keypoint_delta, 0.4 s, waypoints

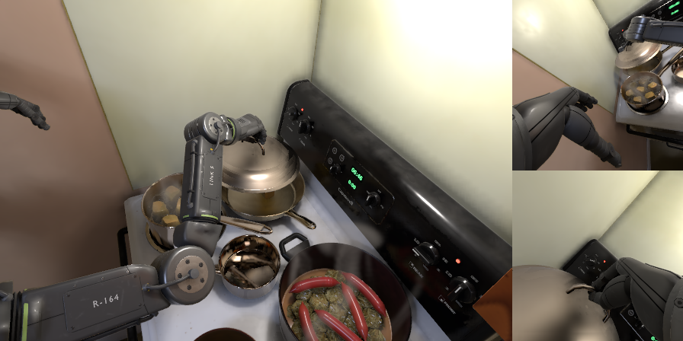R -6 489 676, 29 89 35, 62 -45 65, 0, tips 13 35 104, 19 40 105, 4 39 104, -11 41 102, -24 40 92. L -426 328 452, 0 100 0, -42 0 -91, 81, tips 13 10 103, 18 -89 104, 3 -89 105, -11 -90 102, -24 -88 86. Camera 1646, 0 67 75, 100 0 0

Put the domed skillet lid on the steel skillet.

R511543513493502497499499503t504520491i497484492m500497499r501497499l500500500 L500500498501499501501499501
